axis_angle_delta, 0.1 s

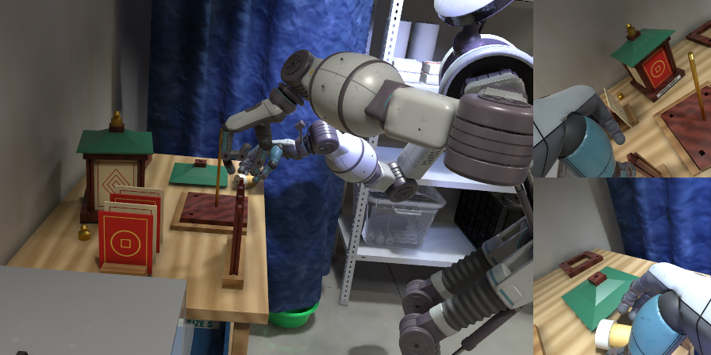R 683 34 844, 45 56 -70, 78 -62 0, 54, tips 21 21 153, 30 95 155, 6 95 154. L 581 423 1008, -1 0 -100, -95 -31 1, 17, tips 21 -32 153, 23 -84 155, 8 -54 93. Base. Camera 232 1475 1410, 25 -90 -35, -95 -30 10

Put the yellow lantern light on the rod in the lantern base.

right position: 0.0 0.0 -1.2; rotation: 0.60 0.47 -0.64 0.1; gripper: 5.4; thumb: 0.0 -0.1 0.0
left position: 0.0 0.0 0.0; gripper: 1.6; thumb: 0.0 0.0 0.0; index: 0.0 0.0 -0.1; middle: 0.0 0.0 0.0
base: 0.0 0.0 0.0
